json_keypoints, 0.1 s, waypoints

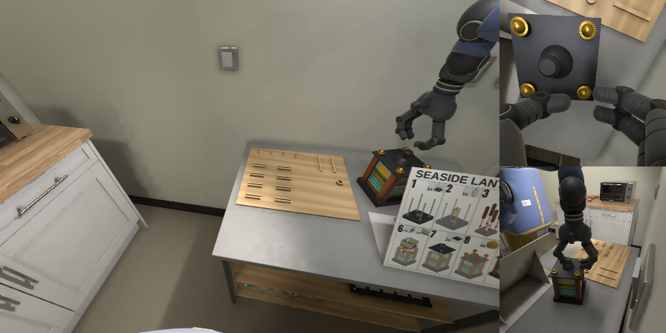R 848 -337 210, 1 0 -100, 90 43 0, 28, tips 0 -27 158, 15 22 159, -15 25 161. Base. Camera 136 21 612, 70 24 -68, 32 -95 -1
{"arm": {"points": [846.9, -336.2, 329.8, 826.2, -347.0, 209.7, 869.3, -326.3, 209.9], "thumb": [0.0, -26.8, 158.2], "index": [15.2, 21.6, 158.9], "middle": [-15.2, 25.4, 161.1]}, "base": [0.0, 0.0, 0.000]}

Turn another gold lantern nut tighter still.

{"arm": {"points": [826.1, -330.4, 351.3, 818.2, -353.0, 231.3, 834.6, -307.9, 231.3], "thumb": [0.0, -26.7, 158.2], "index": [15.2, 23.1, 159.0], "middle": [-15.2, 25.0, 160.0]}, "base": [-0.1, 0.4, 0.000]}
